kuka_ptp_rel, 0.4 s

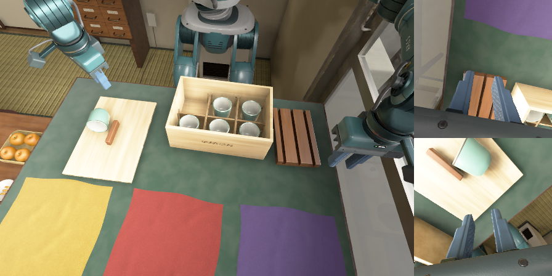R joints 98 58 -97 105 -79 93 -99, 420 -273 903, -14 3 -99, -56 -83 6, 25. L joints 96 39 -94 59 -86 92 -160, 592 324 923, 0 0 -100, 0 -100 0, 26. Torso joints 317. Base. Camera 828 56 1342, -52 -5 -85, -12 99 2

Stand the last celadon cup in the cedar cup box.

R: PTP_REL {A1 -3.05, A2 -7.47, A3 -0.20, A4 -15.44, A5 3.38, A6 5.33, A7 -19.55}
R: GRIP(40.5)
L: PTP_REL {A1 -0.03, A2 -0.05, A3 -0.01, A4 -0.11, A5 0.01, A6 -0.01, A7 -0.06}
